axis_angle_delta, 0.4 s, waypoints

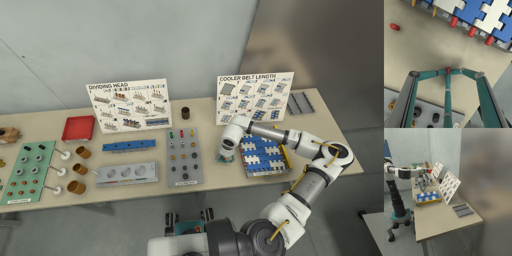R 405 -214 11, 0 0 -100, -99 10 0, 5, tips 0 -11 199, 10 7 199, -3 2 198. Base. Head -6 60. Camera 67 -16 996, 49 -5 -87, -10 -99 0

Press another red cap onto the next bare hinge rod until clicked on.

position: 0.1 0.0 0.5; gripper: 0.0; thumb: 0.0 0.4 -0.1; index: -0.5 -0.4 -0.1; middle: 0.2 -0.1 0.0
